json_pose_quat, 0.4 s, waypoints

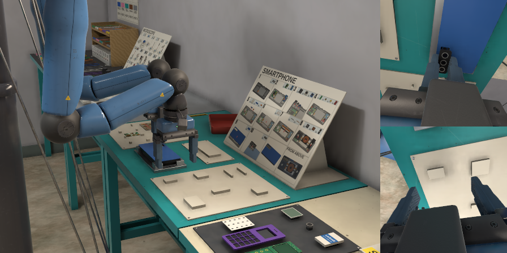R 329 -196 68, 0 0 -100, 100 0 0, 94. L 375 53 50, 0 0 -100, -100 0 0, 19. Base. Camera -170 -1396 585, 39 87 -31, 91 -41 0
{"right": {"position": [0.329, -0.196, 0.068], "rotation": [0.002, 0.707, 0.707, 0.000], "gripper": 0.094}, "left": {"position": [0.375, 0.053, 0.050], "rotation": [0.000, -0.706, 0.708, 0.003], "gripper": 0.019}, "base": [0.000, 0.000, 0.000]}

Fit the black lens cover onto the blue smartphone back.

{"right": {"position": [0.328, -0.196, 0.068]}, "left": {"position": [0.376, 0.052, 0.049], "rotation": [-0.001, -0.707, 0.708, 0.001], "gripper": 0.017}}
